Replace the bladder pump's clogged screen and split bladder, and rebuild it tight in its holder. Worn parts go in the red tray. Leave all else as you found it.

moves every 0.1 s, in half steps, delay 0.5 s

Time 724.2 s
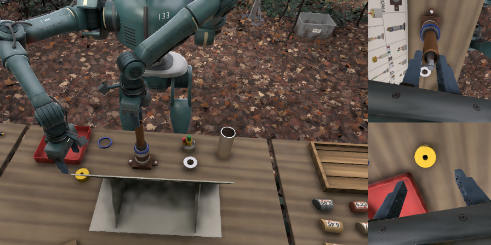C548 R412697380500600500486500401076e372616438 L469664397500600499526501597023e528579433

L500502500500612500500
L500502500500612500500
L500500500500612500500e511522491
L500500500500612502500
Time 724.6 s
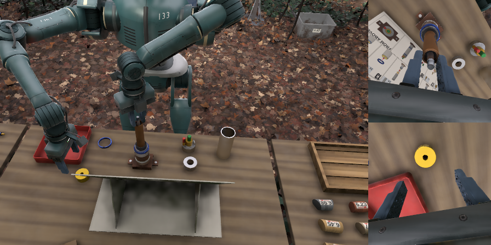C548 R412697380500600500486500401076e372616438 L469664397500600500589500546023e533585429

L500500500500612502500
L500500500500612500500
L500500500500612500500e505520491
L500500500502612500500
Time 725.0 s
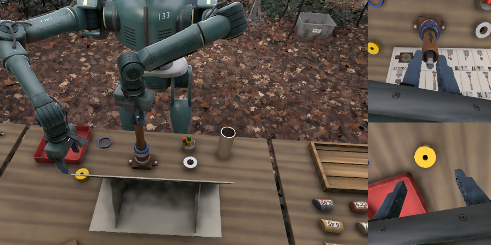C548 R412697380500600500486500401076e372616438 L469664397500600500594500465023e536591425

L500500500502612500500
L500500500500612500500
L500500500500612502500e505514495
L500502502500612502500
